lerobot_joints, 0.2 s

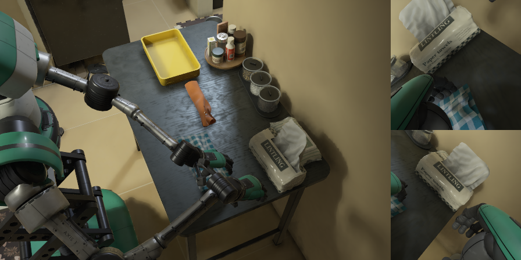R joints 41 54 -28 91 59 -63 2, 584 -338 122, 0 -1 -100, 96 26 0, 50, tips 15 15 124, 21 79 125, 4 79 125, -13 80 122, -27 82 109. L joints 68 -18 -84 43 22 -66 76, 565 -179 16, 3 1 -100, -100 -3 -3, 90, tips 15 7 124, 21 -98 126, 4 -98 126, -13 -99 121, -27 -95 107. Torso joints 241. Base. Camera 278 -775 1127, 21 58 -79, 93 -37 -2
{"right_j1.pos": 41.0, "right_j2.pos": 54.4, "right_j3.pos": -28.1, "right_j4.pos": 91.4, "right_j5.pos": 58.8, "right_j6.pos": -63.3, "right_j7.pos": 2.3, "right_grip.pos": 52, "right_thumb_x.pos": 15.3, "right_thumb_y.pos": 14.7, "right_thumb_z.pos": 123.8, "right_index_x.pos": 21.2, "right_index_y.pos": 79.4, "right_index_z.pos": 125.1, "right_middle_x.pos": 4.3, "right_middle_y.pos": 79.2, "right_middle_z.pos": 125.1, "right_ring_x.pos": -12.9, "right_ring_y.pos": 79.5, "right_ring_z.pos": 121.8, "right_little_x.pos": -27.2, "right_little_y.pos": 81.9, "right_little_z.pos": 109.2, "left_j1.pos": 68.2, "left_j2.pos": -17.9, "left_j3.pos": -84.5, "left_j4.pos": 43.2, "left_j5.pos": 22.0, "left_j6.pos": -66.1, "left_j7.pos": 75.6, "left_grip.pos": 93, "left_thumb_x.pos": 14.9, "left_thumb_y.pos": 6.5, "left_thumb_z.pos": 123.8, "left_index_x.pos": 21.0, "left_index_y.pos": -98.2, "left_index_z.pos": 125.5, "left_middle_x.pos": 4.1, "left_middle_y.pos": -98.1, "left_middle_z.pos": 125.5, "left_ring_x.pos": -12.6, "left_ring_y.pos": -98.8, "left_ring_z.pos": 121.1, "left_little_x.pos": -27.2, "left_little_y.pos": -95.3, "left_little_z.pos": 106.8, "t1.pos": 240.7, "forward.pos": 0.0, "left.pos": 0.0, "turn_left.pos": 0.0}

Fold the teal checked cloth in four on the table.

{"right_j1.pos": 41.1, "right_j2.pos": 54.3, "right_j3.pos": -28.2, "right_j4.pos": 91.3, "right_j5.pos": 58.8, "right_j6.pos": -63.3, "right_j7.pos": 2.2, "right_grip.pos": 52, "right_thumb_x.pos": 15.2, "right_thumb_y.pos": 14.5, "right_thumb_z.pos": 123.8, "right_index_x.pos": 21.2, "right_index_y.pos": 79.2, "right_index_z.pos": 124.7, "right_middle_x.pos": 4.3, "right_middle_y.pos": 78.8, "right_middle_z.pos": 125.8, "right_ring_x.pos": -12.9, "right_ring_y.pos": 79.7, "right_ring_z.pos": 121.8, "right_little_x.pos": -27.2, "right_little_y.pos": 82.0, "right_little_z.pos": 109.1, "left_j1.pos": 68.1, "left_j2.pos": -18.2, "left_j3.pos": -84.7, "left_j4.pos": 42.2, "left_j5.pos": 21.7, "left_j6.pos": -65.4, "left_j7.pos": 75.7, "left_grip.pos": 75, "left_thumb_x.pos": 15.0, "left_thumb_y.pos": -0.5, "left_thumb_z.pos": 124.5, "left_index_x.pos": 21.0, "left_index_y.pos": -98.6, "left_index_z.pos": 125.5, "left_middle_x.pos": 4.1, "left_middle_y.pos": -98.3, "left_middle_z.pos": 125.5, "left_ring_x.pos": -12.6, "left_ring_y.pos": -99.0, "left_ring_z.pos": 121.1, "left_little_x.pos": -28.0, "left_little_y.pos": -98.7, "left_little_z.pos": 105.0, "t1.pos": 240.5, "forward.pos": 0.1, "left.pos": -0.2, "turn_left.pos": 0.0}
